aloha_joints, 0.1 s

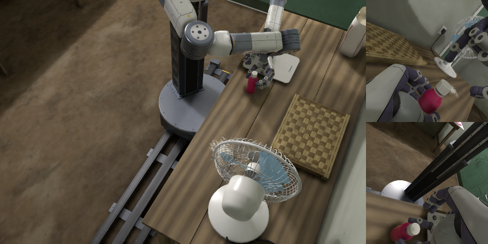R joints 76 3 -93 77 -72 100 61, 405 43 155, 2 2 -100, -97 -25 -3, 59, tips 15 10 124, 24 84 125, 6 84 125, -10 41 65, -22 40 58. L joints -12 35 -37 105 28 8 70, 405 50 69, 22 -95 -23, -97 -21 -8, 40, tips 16 -20 124, 22 -76 126, 5 -75 125, -12 -73 122, -27 -72 110. Torso joints 782. Base. Camera 1139 -620 1199, -50 23 -84, 43 90 0
[-0.205, 0.604, -0.651, 1.828, 0.485, 0.145, 1.224, 0.42, 0.016, -0.020, 0.124, 0.022, -0.076, 0.126, 0.005, -0.075, 0.125, -0.012, -0.073, 0.122, -0.027, -0.072, 0.110, 1.318, 0.051, -1.628, 1.349, -1.256, 1.744, 1.072, 0.62, 0.015, 0.010, 0.124, 0.024, 0.084, 0.125, 0.006, 0.084, 0.125, -0.010, 0.041, 0.065, -0.022, 0.040, 0.058, 0.782, 0.000, 0.000, 0.000]

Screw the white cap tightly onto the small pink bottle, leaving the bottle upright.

[-0.211, 0.615, -0.647, 1.835, 0.489, 0.150, 1.227, 0.75, 0.015, -0.004, 0.124, 0.022, -0.090, 0.126, 0.005, -0.090, 0.125, -0.012, -0.088, 0.122, -0.027, -0.089, 0.109, 1.366, 0.126, -1.588, 1.514, -1.264, 1.701, 1.143, 0.62, 0.015, 0.009, 0.124, 0.024, 0.084, 0.125, 0.006, 0.084, 0.125, -0.010, 0.041, 0.066, -0.021, 0.040, 0.059, 0.782, 0.000, 0.000, 0.000]
